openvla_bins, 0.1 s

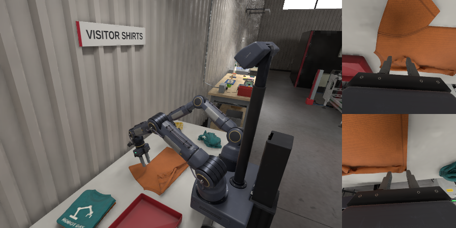R 78 241 1468, 46 89 5, 52 -32 79, 40. L -166 328 1232, 29 94 18, 52 -31 80, 40. Base. Camera 889, 4 -92 -39

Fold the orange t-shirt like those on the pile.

129 128 127 128 128 128 93 129 128 127 128 128 128 92 109 128 128
